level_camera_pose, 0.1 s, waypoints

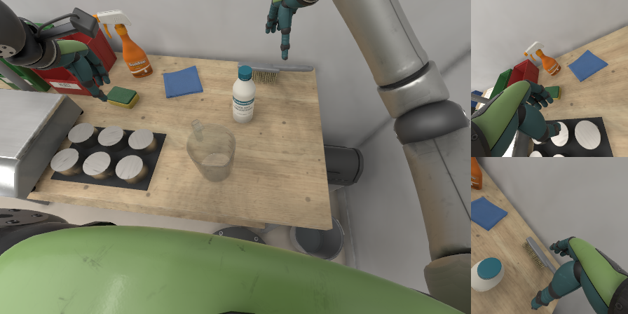R 110 298 497, 0 100 0, -23 0 97, 96, tips 15 -12 123, 21 106 124, 4 106 125, -13 107 122, -28 104 102. L -314 317 347, 1 100 1, 27 1 -96, 41, tips 15 -19 124, 21 -75 125, 4 -75 125, -12 -76 122, -28 -78 109. Camera 531, 0 89 46, 100 0 0
R528574374500600500477500597096t500500500i500500500m500500500r500500500l500500500 L421579337501600501527501404041t500500500i500500500m500500500r500500500l500500500

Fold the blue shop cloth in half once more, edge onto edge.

L421579338501600501527500404041
